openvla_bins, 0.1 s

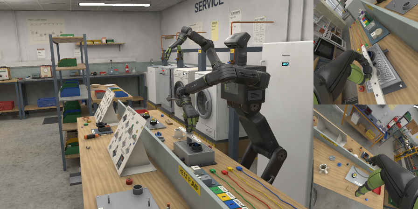R 132 -338 1974, 3 98 20, -95 9 -29, 96, tips 15 -12 123, 21 106 124, 4 106 125, -13 107 122, -28 104 102. L 184 139 1534, 3 98 21, -34 -18 92, 23, tips 15 -26 124, 24 -64 125, 6 -64 125, -10 -43 56, -22 -42 51. Base. Camera 600, -3 -98 -20

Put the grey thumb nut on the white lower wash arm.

128 128 128 128 128 128 255 128 128 128 128 128 128 128 128 128 128 128 128 128 128 128 128 128 128 129 167 136 23 128 128 128 128 128 128 128 128 128 128 128 128 128 128 128 128 128 128
